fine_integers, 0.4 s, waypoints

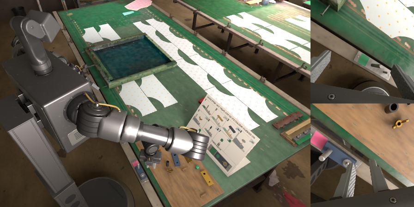R 282 -314 882, 0 0 -100, 56 -83 0, 26. L 429 427 939, 50 -18 -85, 0 -98 21, 110. Base. Camera -140 -758 1960, 51 50 -70, 69 -72 -1
28187,-31394,88153,-30022,-9240,15,2572,42888,42697,93916,28411,838,7629,11000,0,0,0

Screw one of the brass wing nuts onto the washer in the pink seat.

35067,-35777,87887,-31328,2038,20,2572,42871,42659,93947,28415,836,7626,11000,-13,0,0
